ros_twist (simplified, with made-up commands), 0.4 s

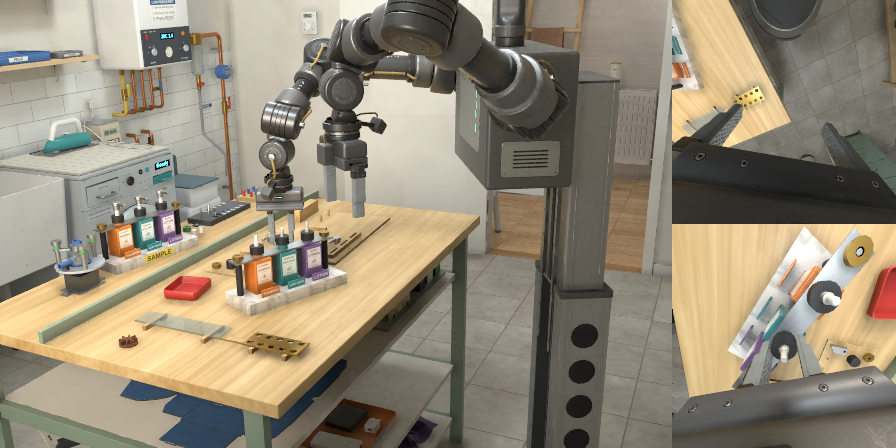R 563 -97 143, 0 0 -100, 100 -4 0, 33. L 420 291 335, 0 0 -100, -39 92 0, 110. Base. Camera 454 1598 709, -1 -95 -30, -100 2 -3

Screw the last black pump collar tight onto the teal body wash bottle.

right_twist: {linear: {x: 0.001, y: 0.002, z: -0.001}, angular: {x: 0.01, y: 0.00, z: -2.15}}
right_gripper: {position: 0.000}
left_twist: {linear: {x: 0.000, y: 0.000, z: 0.000}, angular: {x: 0.00, y: 0.00, z: 0.00}}
left_gripper: {position: 0.110}
cmd_vel: {linear: {x: 0.000, y: 0.000}, angular: {z: 0.000}}
